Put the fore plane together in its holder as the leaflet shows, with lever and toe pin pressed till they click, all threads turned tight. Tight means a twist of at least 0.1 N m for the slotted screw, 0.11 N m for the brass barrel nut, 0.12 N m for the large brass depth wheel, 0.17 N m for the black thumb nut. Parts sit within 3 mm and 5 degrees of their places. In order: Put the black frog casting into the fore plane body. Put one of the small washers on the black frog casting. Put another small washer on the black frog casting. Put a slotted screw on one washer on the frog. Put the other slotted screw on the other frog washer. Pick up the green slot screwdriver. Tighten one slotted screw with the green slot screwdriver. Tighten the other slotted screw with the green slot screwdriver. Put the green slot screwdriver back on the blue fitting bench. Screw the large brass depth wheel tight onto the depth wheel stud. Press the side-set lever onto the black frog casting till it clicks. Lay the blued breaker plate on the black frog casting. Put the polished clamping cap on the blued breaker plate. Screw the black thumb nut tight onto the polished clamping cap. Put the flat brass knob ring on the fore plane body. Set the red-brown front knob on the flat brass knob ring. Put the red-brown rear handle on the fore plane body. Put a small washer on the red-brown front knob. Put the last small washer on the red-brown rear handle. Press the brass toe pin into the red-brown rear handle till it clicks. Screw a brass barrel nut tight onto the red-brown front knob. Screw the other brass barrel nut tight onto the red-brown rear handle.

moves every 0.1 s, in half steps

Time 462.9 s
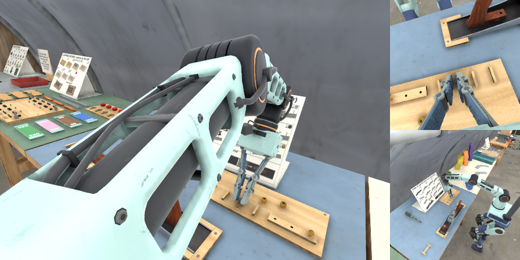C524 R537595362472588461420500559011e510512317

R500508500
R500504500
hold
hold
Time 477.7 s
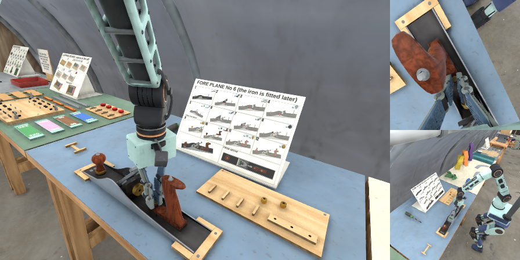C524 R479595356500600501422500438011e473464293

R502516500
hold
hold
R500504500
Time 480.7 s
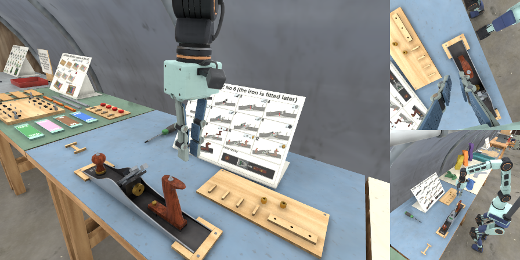C524 R504556352500600500426500433021e480452273

R598522506500492498500
R593536513500492500500
R593546517500492500500
R591548517500492498500e535534546
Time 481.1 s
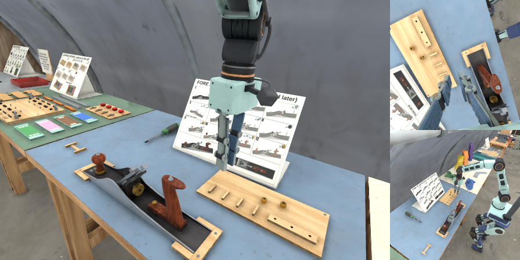C524 R522563354499600500430500429021e488457281

R589548517500492498500
R586548518502492498500
R591548517502492498500
R589548517502492498500
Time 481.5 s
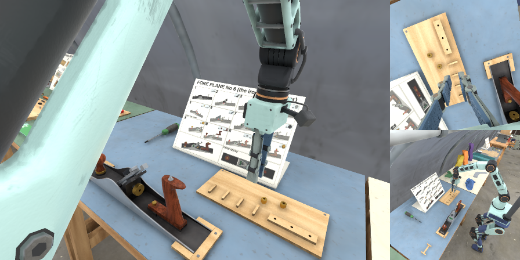C524 R544575358500600500435500424021e498467291

R589548517502490498500
R585548514502490498500
R569540512500492498500
R549530508500494498500
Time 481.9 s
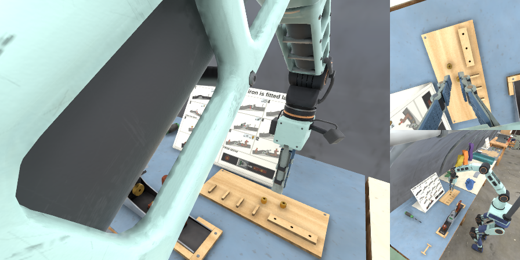C524 R561585361500600499440499420021e510479298

R524514505
R508502501
hold
hold
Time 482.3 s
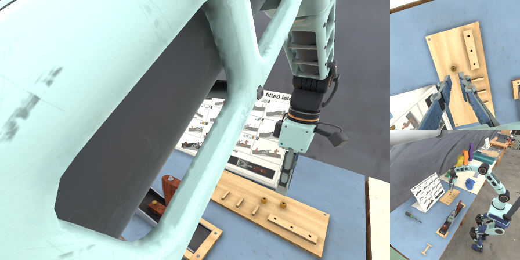C524 R563585362500600500441500419021e512481298

R504518497500500500507
R511534495
R513544493
R511540495
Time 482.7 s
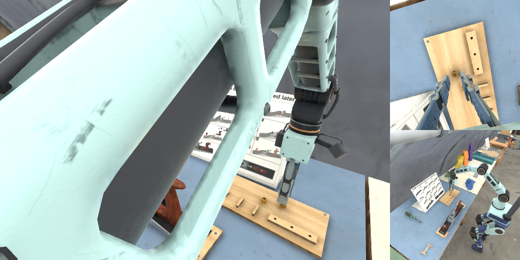C524 R566593360500600500441500419028e514484299

R504534497
R502528500502502500500
R498516500
hold
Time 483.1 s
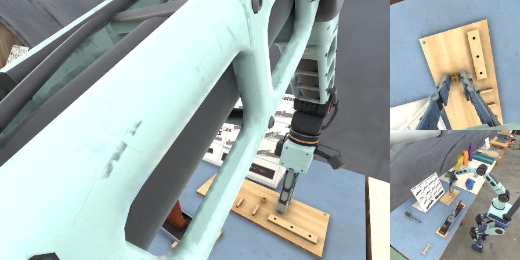C524 R566598360500600501440500420028e516486300

R500500500
hold
R500500500500500500472
hold
hold
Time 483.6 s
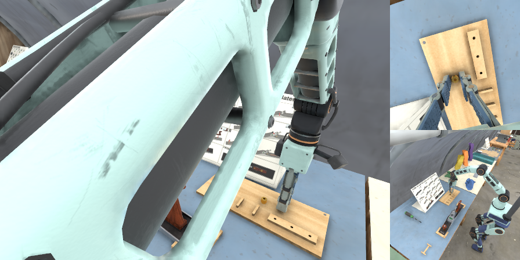C524 R566598360500600501440501420019e516486300

hold
hold
hold
R500496500
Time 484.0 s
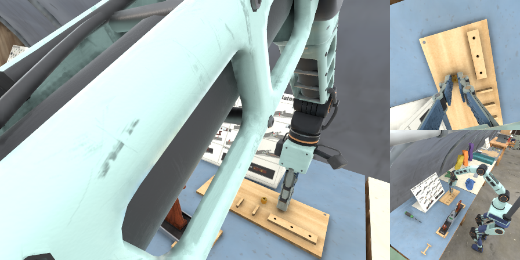C524 R566598360500600501440500420015e516486300

R494476501
R481450504
R461430507
R440424511e451454488
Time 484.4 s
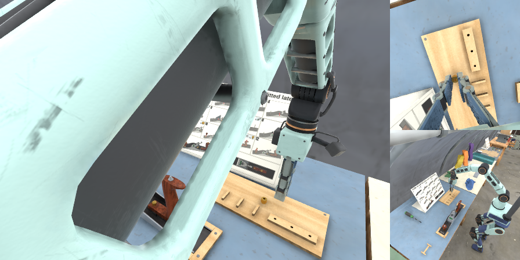C524 R561588361500600501440501420015e512480298

R422438513
R408456515
R401468518
R397474520
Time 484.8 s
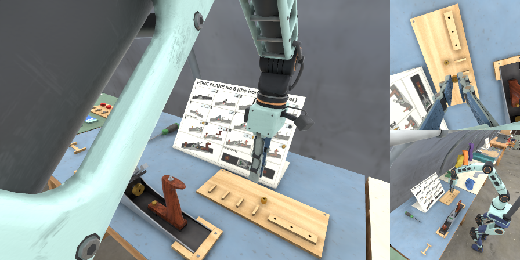C524 R542577364500600501440501420015e500471295

R397478518
R399478518
R395476520498500502500
R397478518
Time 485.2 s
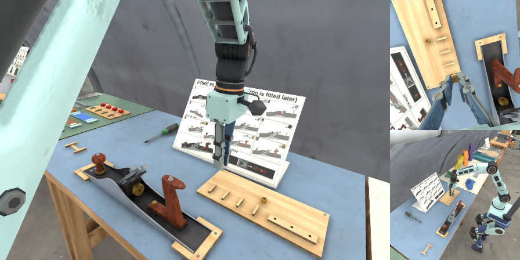C524 R519572369500600501440501420015e489466293

R399480520
R399482522
R396490524e455500507
R396494526e454504513
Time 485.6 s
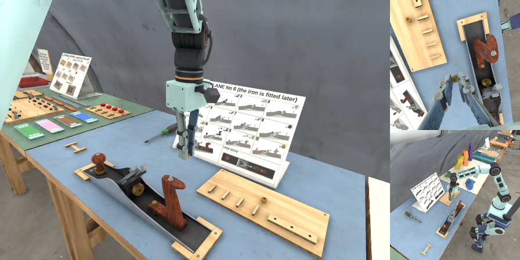C524 R496568373500600500440500420015e479465293

R396500530
R397506532
R397512534
R397514534
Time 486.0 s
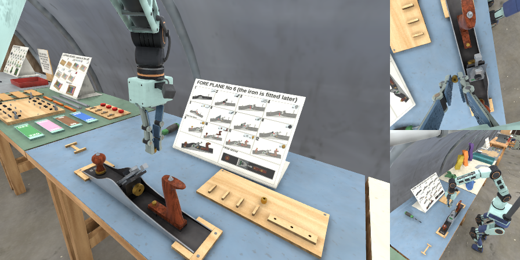C524 R473569380500600500440500420015e470468298

R399514536
R401514536
R399514534500498500500
R399516534
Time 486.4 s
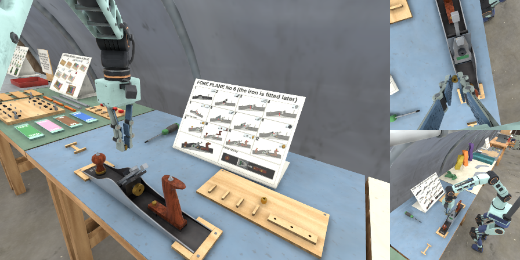C524 R450572388501600500440500420015e461476304

R401516534
R403514535
R418512528
R441510521
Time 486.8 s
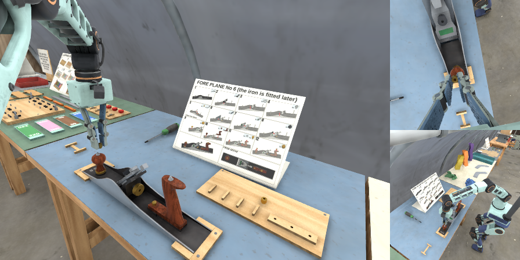C524 R432575394501600500441500420015e451488311

R471504511
R492500503500500502500
hold
hold
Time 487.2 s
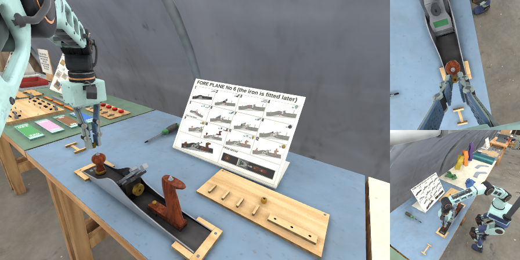C524 R426576396500600500440500420015e450491313

R506502497500478500500
R511506493502454500500
R515508492502446500500e509484493
R515508492500452500500
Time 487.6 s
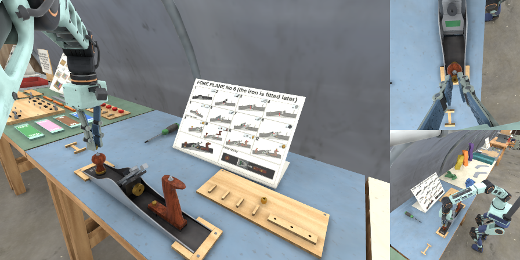C524 R428577395500600500460500408015e452489312

R509510495500470500500
R504514498
R498514500500498500500
R498512500500502500500
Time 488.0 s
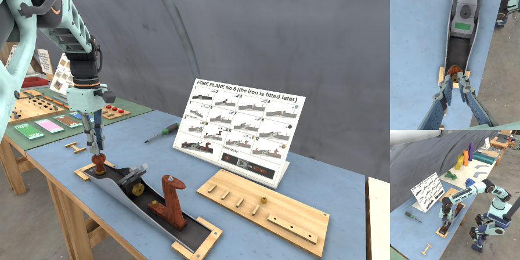C524 R429579394500600500477500403015e453489312

R500508500500518500500
R500504500500538500500
R500504500498552500500
R500504500498556500500
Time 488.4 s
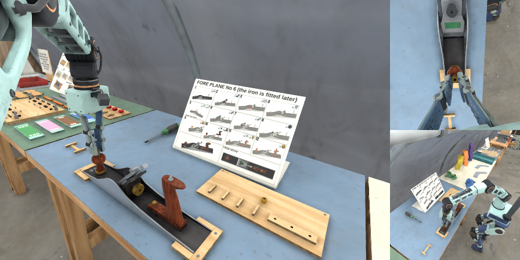C524 R429580394500600500454500411015e452489311

R500502500500538500500
hold
hold
R500500502500500500510
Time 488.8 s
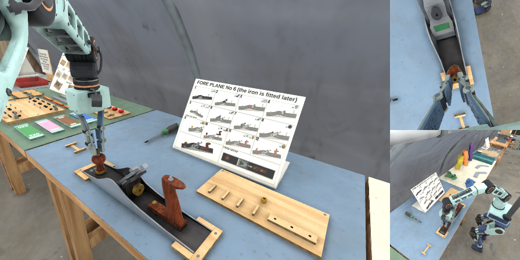C524 R429580394500600500440500420015e451489311

hold
R504500502
R501498506
R488500515
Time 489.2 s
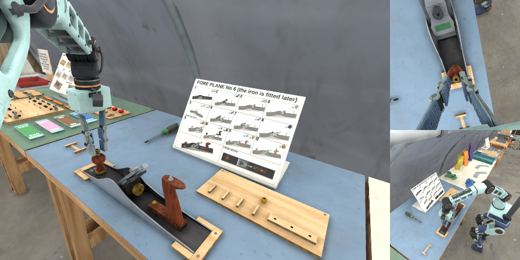C524 R430580394500600500440500420025e451489312

R476500519500500500492
R477502507
R491500491
R523498473
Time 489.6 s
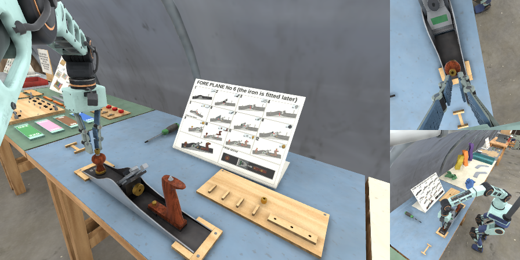C524 R426580396500600500440500420017e449492313

R549498464
R544500471498502500500
R516500500
R478502530
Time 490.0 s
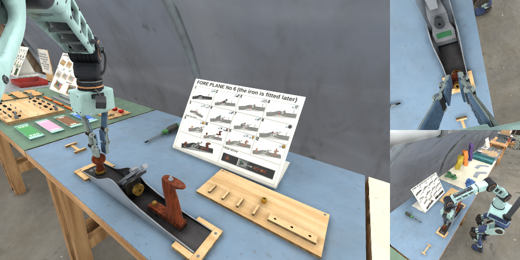C524 R433580392500600501440500420017e453485310

R453500539
R458502529
R483502504
R521500474
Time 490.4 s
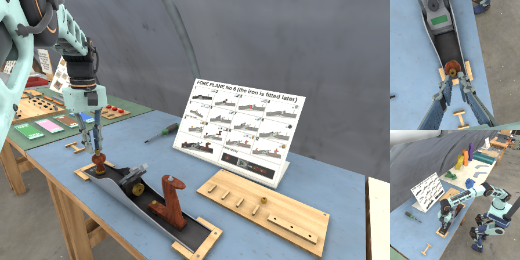C524 R426580396500600499440500420017e449493313

R547498461
R542498471
R516500498
R479502528
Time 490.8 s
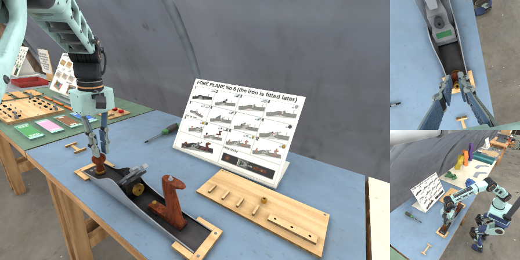C524 R433580392500600501440500420017e453485310

R453502539
R458502527
R486502502
R523500475
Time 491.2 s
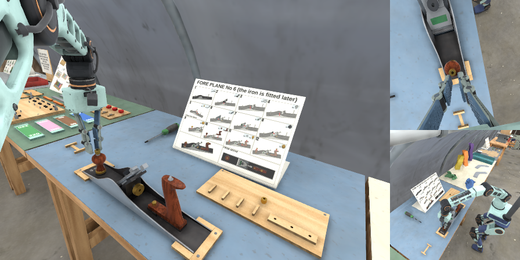C524 R426581397500600500440500420017e449493313

R547498461e518438468
R542498471
R516500498
R478504530
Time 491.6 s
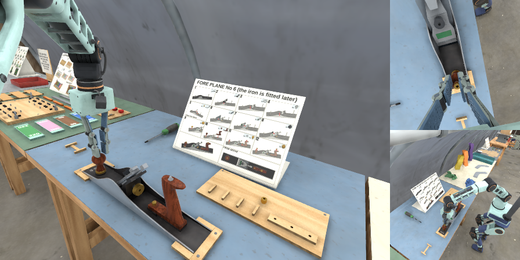C524 R433580392500600500440500420017e452485310

R453502539
R456502529
R484502502
R521498474
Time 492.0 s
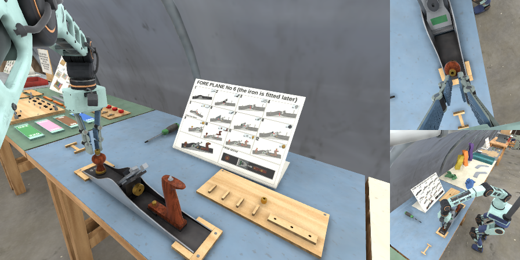C524 R426581396500600499440500420017e449493313

R547498461
R542498471
R516500500
R476502529
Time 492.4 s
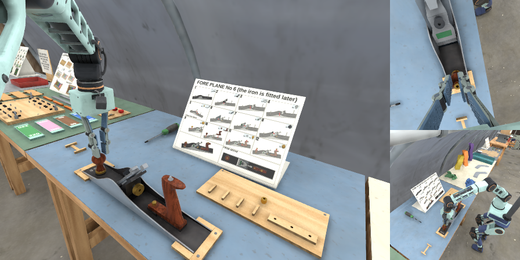C524 R433580391500600501440500420017e453485310

R453502539
R458502529
R484500502
R521498472
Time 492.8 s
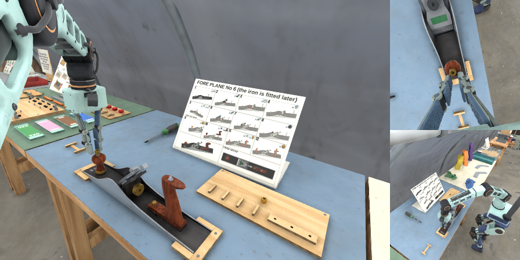C524 R426581396500600500440500420017e449493313

R547498461
R542500471
R516500498
R479502528
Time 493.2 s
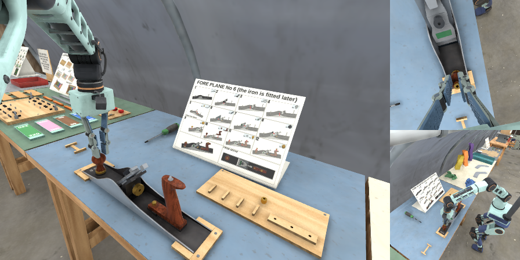C524 R433581392500600501440500420017e453485310

R453502539
R460500527
R486500502
R521500474
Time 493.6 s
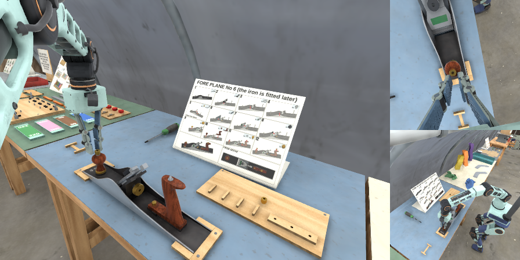C524 R426581396500600500440500420017e449493313

R547500461
R542500471
R516500498
R479502528
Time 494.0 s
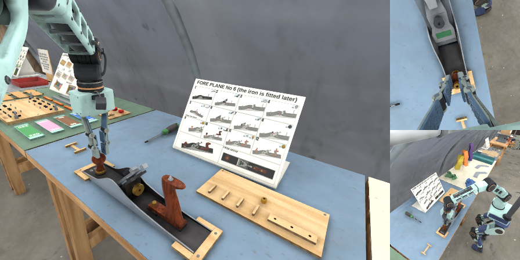C524 R433581391500600500440500420017e453485310

R453502539
R458502529
R483502504
R521498474e503462478
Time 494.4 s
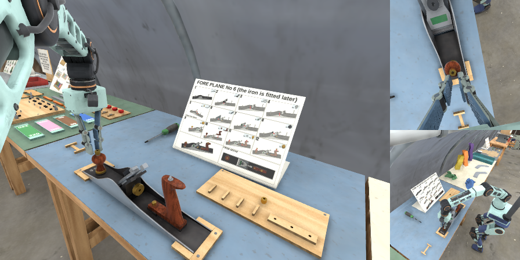C524 R426581396500600500440500420017e449493313

R547498461
R544500469
R518498498
R479500528
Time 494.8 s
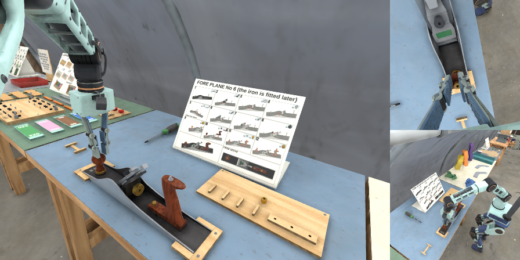C524 R433581392500600501440500420017e452485310

R453502539
R447502536
R479504506
R523498475
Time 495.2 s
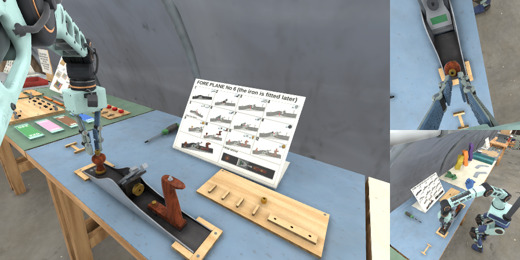C524 R426581397501600499440500420017e449493313

R545496463502496500500
R527498479500480500500
R493500509498462500500
R482504518498446500500
